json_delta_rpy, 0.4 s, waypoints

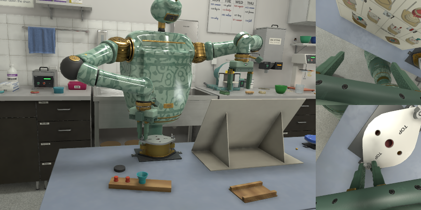R 309 -224 87, 0 0 -100, 79 61 0, 17. L 383 240 296, 0 0 -100, 0 -100 0, 110. Base. Camera 1243 -685 443, -85 48 -20, 48 87 4

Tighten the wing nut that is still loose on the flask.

{"right": {"position": {"x": -0.5, "y": 2.1, "z": 0.6}, "rotation": {"roll": 0.3, "pitch": 0.4, "yaw": 1.4}, "grip": 0.25}, "left": {"position": {"x": 0.2, "y": -0.1, "z": -0.1}}, "base": {"forward": 0.0, "left": -0.1, "turn_left": 0.0}}
